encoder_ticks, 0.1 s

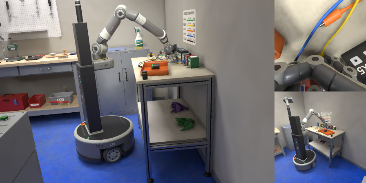R joints 51 36 27 97 -26 28 -59, 674 -317 878, 44 -11 -89, 75 60 30, 0, tips 0 5 156, 30 -53 61, 0 17 177, -30 -54 60. Torso joints 661. Base. Camera -406 -2128 1274, 33 89 -30, 93 -37 -8
2623,2457,2357,3155,1752,2371,1377,0,0,5,156,30,-53,61,0,17,177,-30,-54,60,661,0,0,2048

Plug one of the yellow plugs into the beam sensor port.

2621,2454,2356,3152,1749,2383,1375,0,0,4,157,30,-52,61,0,9,177,-30,-53,60,660,0,0,2048
